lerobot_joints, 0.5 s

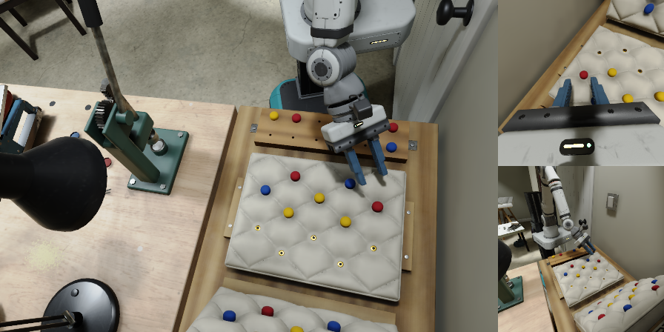R joints 11 19 128 118 25 40, 611 -26 69, 71 23 -66, 31 -95 0, 34. Torso joints 476. Camera 888 -179 738, -44 -11 -89, 9 98 -16
{"j1.pos": 11.3, "j2.pos": 19.2, "j3.pos": 128.1, "j4.pos": 117.7, "j5.pos": 24.6, "j6.pos": 39.6, "grip.pos": 31, "t1.pos": 476.3}

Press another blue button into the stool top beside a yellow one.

{"j1.pos": 2.9, "j2.pos": 13.5, "j3.pos": 142.6, "j4.pos": 144.3, "j5.pos": 28.3, "j6.pos": 18.1, "grip.pos": 31, "t1.pos": 476.3}
